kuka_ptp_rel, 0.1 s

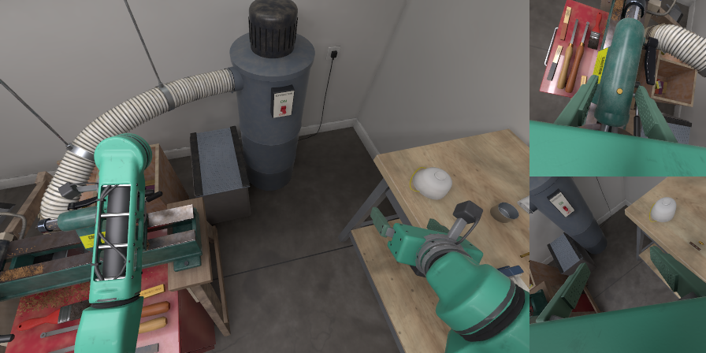R joints 3 -26 31 128 139 104 -23, 453 -296 1161, 72 -19 -67, -26 -97 0, 104. L joints 2 18 30 62 83 146 27, 533 397 1061, -12 57 -81, 98 20 0, 62. Torso joints 575. Base. Camera 270 -2 1625, 54 -2 -84, -3 -100 0

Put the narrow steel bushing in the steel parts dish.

L: PTP_REL {A1 0.09, A2 0.00, A3 0.59, A4 -0.17, A5 -0.42, A6 0.73, A7 -0.86}
